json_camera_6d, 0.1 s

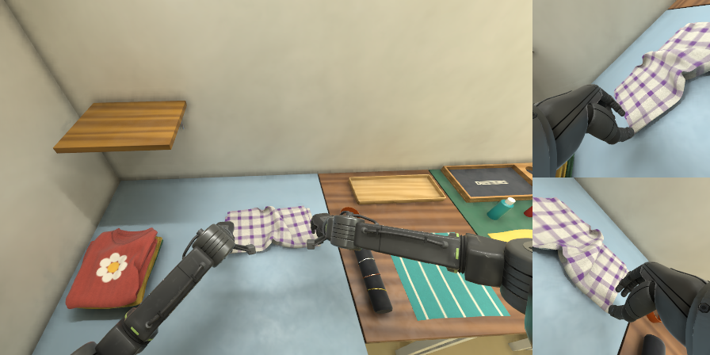R 154 177 723, 0 70 72, -16 -71 69, 24, tips 13 21 105, 17 57 105, 3 57 105, -11 58 102, -24 59 92. L -106 195 704, 1 69 72, 8 72 -69, 13, tips 13 -21 105, 13 -57 105, 5 -36 63, -8 -34 55, -18 -33 50. Base. Camera 705, 0 -70 -72
{"right": {"position": [0.154, 0.177, 0.723], "rotation": [-0.987, 0.114, -0.109, -0.158, -0.710, 0.686], "gripper": 0.024, "thumb": [0.013, 0.021, 0.105], "index": [0.017, 0.057, 0.105], "middle": [0.003, 0.057, 0.105], "ring": [-0.011, 0.058, 0.102], "little": [-0.024, 0.059, 0.092]}, "left": {"position": [-0.106, 0.195, 0.704], "rotation": [0.997, -0.061, 0.051, 0.080, 0.722, -0.688], "gripper": 0.013, "thumb": [0.013, -0.021, 0.105], "index": [0.013, -0.057, 0.105], "middle": [0.005, -0.036, 0.063], "ring": [-0.008, -0.034, 0.055], "little": [-0.018, -0.033, 0.050]}, "base": [0.000, 0.000, 0.000]}

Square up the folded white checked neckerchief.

{"right": {"position": [0.154, 0.177, 0.723], "rotation": [-0.987, 0.115, -0.108, -0.158, -0.710, 0.686], "gripper": 0.024, "thumb": [0.013, 0.020, 0.105], "index": [0.018, 0.057, 0.106], "middle": [0.003, 0.057, 0.106], "ring": [-0.011, 0.058, 0.102], "little": [-0.024, 0.059, 0.092]}, "left": {"position": [-0.111, 0.199, 0.700], "rotation": [0.996, -0.066, 0.057, 0.087, 0.716, -0.693], "gripper": 0.013, "thumb": [0.013, -0.021, 0.105], "index": [0.013, -0.058, 0.105], "middle": [0.005, -0.036, 0.062], "ring": [-0.009, -0.034, 0.055], "little": [-0.018, -0.033, 0.049]}, "base": [0.000, 0.000, 0.000]}
